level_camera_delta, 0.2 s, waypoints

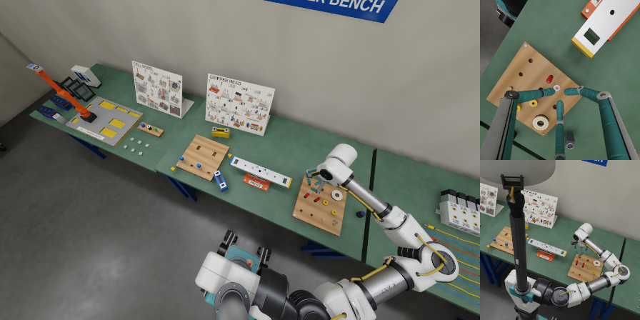R 363 854 312, 0 100 0, 25 0 97, 22, tips 0 -19 198, 14 8 198, -14 8 198. Base. Camera 973, 0 88 47, 100 1 0

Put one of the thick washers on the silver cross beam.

R514541494500498500509t500496501i505502502m495502502
